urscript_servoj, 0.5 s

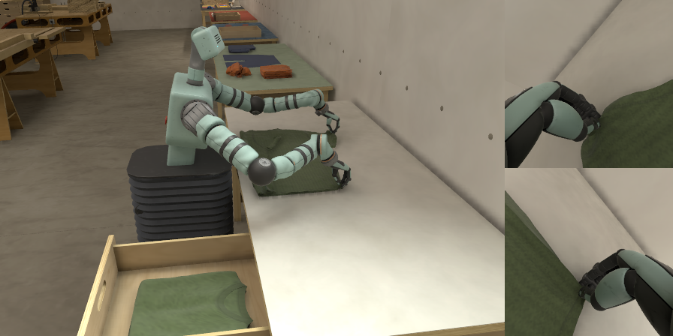R joints 52 58 -40 97 66 -79 67, 602 -272 821, 0 0 -100, 100 1 0, 0, tips 12 38 102, 18 46 105, 5 46 105. L joints 64 30 -20 60 52 -81 44, 719 232 835, 1 0 -100, -100 -1 -1, 0, tips 14 -38 102, 19 -46 105, 7 -44 104. Torso joints 187. Base. Camera 119 -1633 1594, 9 89 -44, 99 -11 -2
servoj([0.9003, 1.0127, -0.6939, 1.6972, 1.1469, -1.3710, 1.1715]) # right
rq_move(255) # right
set_thumb([0.012, 0.038, 0.102]) # right
set_index([0.018, 0.046, 0.105]) # right
set_middle([0.005, 0.046, 0.105]) # right
servoj([1.1162, 0.5151, -0.3521, 1.0534, 0.9049, -1.4196, 0.7748]) # left
rq_move(255) # left
set_thumb([0.014, -0.038, 0.102]) # left
set_index([0.019, -0.046, 0.105]) # left
set_middle([0.007, -0.044, 0.104]) # left
set_torso([0.187])
set_base([0.000, 0.000, 0.0000])

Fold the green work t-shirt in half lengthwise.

servoj([0.8957, 1.0410, -0.6799, 1.7465, 1.1604, -1.3904, 1.1976]) # right
set_thumb([0.017, 0.066, 0.084]) # right
set_index([0.016, 0.023, 0.092]) # right
set_middle([0.004, 0.035, 0.098]) # right
servoj([1.1043, 0.5475, -0.3120, 1.2044, 0.9736, -1.5935, 0.8651]) # left
set_thumb([0.017, -0.067, 0.084]) # left
set_index([0.015, -0.023, 0.092]) # left
set_middle([0.004, -0.035, 0.098]) # left
